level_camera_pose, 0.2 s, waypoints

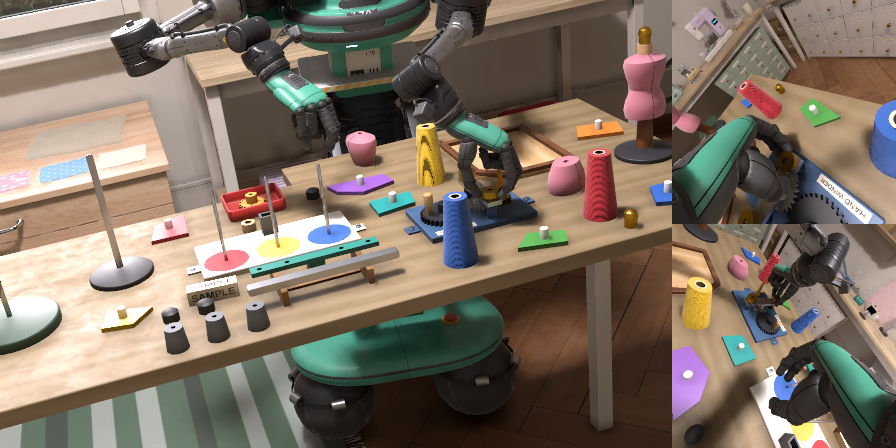R -111 530 1481, 0 100 0, 78 0 -63, 30, tips 15 24 125, 24 69 125, 6 69 126, -10 40 66, -22 39 60. L 168 609 1363, -1 100 -1, -98 -1 18, 26, tips 15 -26 124, 24 -68 125, 6 -67 125, -10 -40 66, -21 -39 59. Camera 671, -6 42 91, 99 14 0
R472633620500600500578500437030t500500500i500500500m500500500r500500500l500500500 L542652591499600499402499518026t500500500i500500500m500500500r500500500l500500500

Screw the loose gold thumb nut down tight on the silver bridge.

R472633620500600500578500437031 L542652591499600499402499521021t500497500i500504500m500502500
